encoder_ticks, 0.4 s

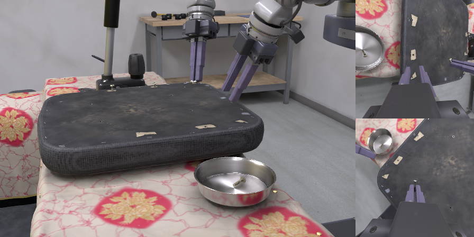R joints -15 115 120 19 -74 -24, 707 84 151, 18 37 -91, 62 -76 -19, 4. L joints 18 103 103 27 -83 -8, 688 260 157, 25 -40 -88, 14 -89 44, 24. Torso joints 739. Camera 1019 1029 378, -25 -91 -32, -96 27 -1
1876,115,120,2262,1206,1771,4,2248,103,103,2356,1100,1962,24,739

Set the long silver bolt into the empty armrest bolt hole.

1904,110,114,2374,1172,1559,0,2245,102,102,2451,1038,1956,24,739
